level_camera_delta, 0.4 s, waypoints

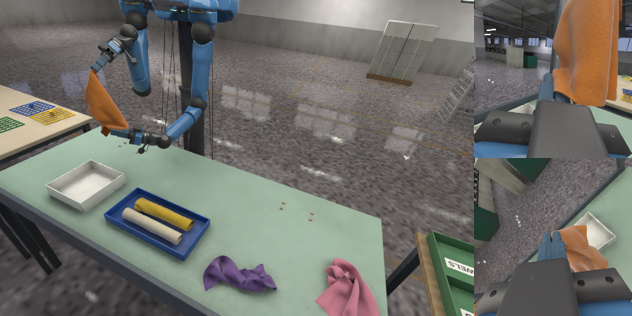R -567 297 996, -43 51 -75, -59 48 66, 3. L -525 559 930, -93 -30 -21, -24 8 97, 6. Base. Camera 824, 5 58 81, 100 -8 0

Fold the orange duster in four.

R463520517505486500503 L533477495486485478494 B500500500
